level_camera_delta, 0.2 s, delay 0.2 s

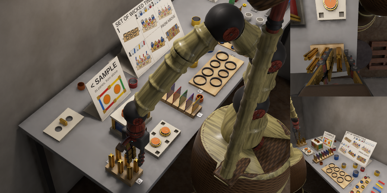R -3 1292 860, 1 100 1, 80 -1 -60, 28. Base. Camera 1398, 2 74 68, 100 -2 0

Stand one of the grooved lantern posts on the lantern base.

R501508500500500500479 B500500500
